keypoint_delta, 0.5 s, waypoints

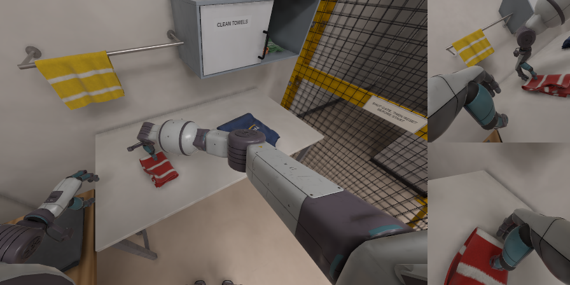R -361 713 554, 6 100 -7, -57 9 81, 57, tips 21 19 154, 30 97 155, 6 97 155. L -493 586 271, -5 88 46, 9 47 -88, 60, tips 21 -18 153, 30 -99 154, 6 -98 155. Base. Head 0 48. Camera 759, 0 74 67, 100 0 0

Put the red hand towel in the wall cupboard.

R500518500497501503503500496t500500500i500500500m500500500 L500500500501502495500498503t500501500i500500500m500499500 B500500500
